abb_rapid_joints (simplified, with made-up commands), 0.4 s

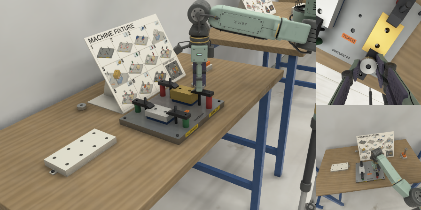R joints -113 104 79 86 77 102 -7, 434 506 105, 0 0 -100, 51 -86 0, 34. Torso joints 608. Base. Camera -125 1436 581, 56 -69 -45, -80 -60 -6
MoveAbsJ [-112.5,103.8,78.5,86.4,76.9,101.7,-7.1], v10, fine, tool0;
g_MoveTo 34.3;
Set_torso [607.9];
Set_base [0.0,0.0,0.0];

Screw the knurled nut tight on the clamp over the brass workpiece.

MoveAbsJ [-112.5,103.4,78.2,86.3,77.3,102.3,45.8], v10, fine, tool0;
g_MoveTo 30.5;
Set_base [-0.1,0.2,0.0];
